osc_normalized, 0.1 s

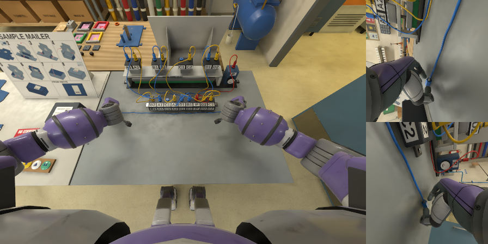R 465 -314 7, -4 -71 -70, 100 -2 -3, 13, tips 18 27 106, 17 67 108, 6 44 74, -10 40 66. L 456 396 7, -1 71 -71, -100 1 3, 13, tips 17 -27 107, 18 -67 108, 6 -43 75, -10 -40 66. Base. Head 0 63. Camera 119 0 559, 45 0 -89, 0 -100 0

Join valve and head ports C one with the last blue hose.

[-0.003, -0.002, -0.015, 0.000, 0.000, 0.000, 0.73, 0.000, 0.000, 0.000, 0.000, 0.000, 0.000, 0.000, 0.000, 0.000, 0.000, 0.000, 0.000, 0.001, 0.004, -0.018, 0.000, 0.000, 0.000, 0.71, 0.000, 0.000, 0.000, 0.000, 0.000, 0.000, 0.000, 0.000, 0.000, 0.000, 0.000, 0.000, 0.000, 0.000, 0.000, 0.000, 0.000]
